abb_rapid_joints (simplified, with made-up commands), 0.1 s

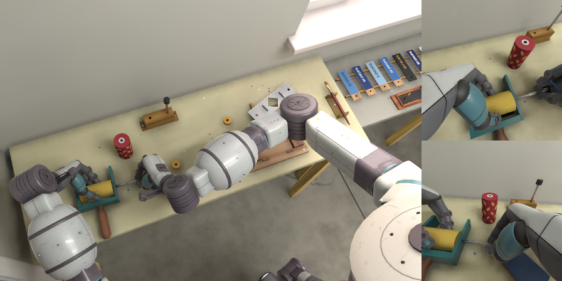R joints 83 15 -85 105 17 -93 128, 679 175 38, 25 38 -89, 83 -55 0, 0, tips 22 47 152, 25 69 154, 9 56 78. L joints 64 35 -22 76 66 -98 4, 747 305 39, -54 -23 -81, -82 37 44, 44, tips 22 -25 153, 29 -89 154, 6 -91 154. Torso joints 484. Base. Camera 312 326 1237, 24 -32 -91, -66 -74 8
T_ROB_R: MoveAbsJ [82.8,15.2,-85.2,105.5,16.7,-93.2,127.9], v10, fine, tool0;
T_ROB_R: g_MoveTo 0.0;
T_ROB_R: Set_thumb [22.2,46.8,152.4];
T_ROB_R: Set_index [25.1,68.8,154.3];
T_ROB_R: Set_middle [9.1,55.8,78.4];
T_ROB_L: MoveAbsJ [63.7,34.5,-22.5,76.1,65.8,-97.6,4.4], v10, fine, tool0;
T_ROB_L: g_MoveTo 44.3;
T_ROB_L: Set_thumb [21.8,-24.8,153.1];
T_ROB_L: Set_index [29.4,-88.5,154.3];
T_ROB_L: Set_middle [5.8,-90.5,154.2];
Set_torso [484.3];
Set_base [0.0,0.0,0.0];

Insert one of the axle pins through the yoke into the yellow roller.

T_ROB_R: MoveAbsJ [82.8,14.4,-85.1,104.6,16.7,-93.1,127.7], v40, fine, tool0;
T_ROB_R: g_MoveTo 0.1;
T_ROB_R: Set_thumb [25.4,60.7,147.5];
T_ROB_R: Set_index [27.2,54.9,149.0];
T_ROB_R: Set_middle [9.1,55.8,78.2];
T_ROB_L: MoveAbsJ [63.7,34.5,-22.4,76.1,65.9,-97.6,4.4], v10, fine, tool0;
T_ROB_L: g_MoveTo 29.5;
T_ROB_L: Set_thumb [22.7,-40.7,150.1];
T_ROB_L: Set_index [29.9,-80.2,152.7];
T_ROB_L: Set_middle [6.5,-84.2,152.7];
